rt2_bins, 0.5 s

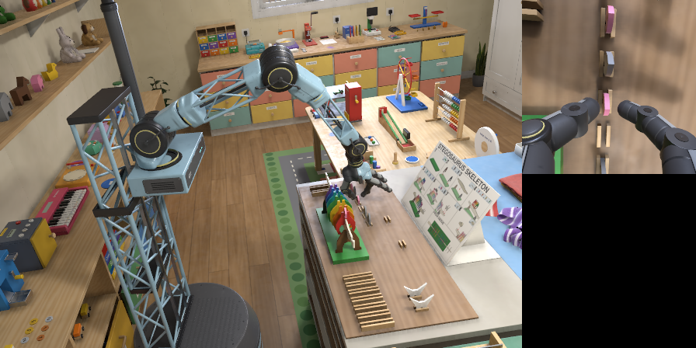R 795 206 57, 7 22 -97, 98 15 11, 20, tips 0 -23 176, 30 124 157, 0 20 178, -30 124 157. Camera 611 -1371 1071, -12 87 -48, 99 7 -12

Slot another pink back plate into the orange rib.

0 128 128 125 128 128 128 239 128 132 128 128 128 128 128 123 128 128 128 128
